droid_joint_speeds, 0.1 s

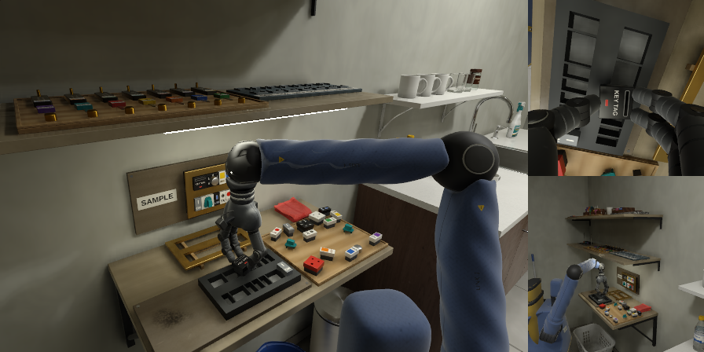R joints 157 6 -104 98 -74 64 146, 491 156 78, 1 -1 -100, 79 61 0, 39, tips 0 -31 176, 15 30 178, -15 30 178. Torso joints 186. Base. Camera -209 233 602, 91 -17 -38, -17 -98 2

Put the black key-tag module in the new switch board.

[-0.05, -0.23, 0.18, -0.18, -0.05, 0.03, 0.54, 0.84, 0.000, 0.000, 0.000, 0.000, 0.000, 0.000, 0.000, 0.000, 0.000, 0.001, 0.000, 0.000, 0.00]
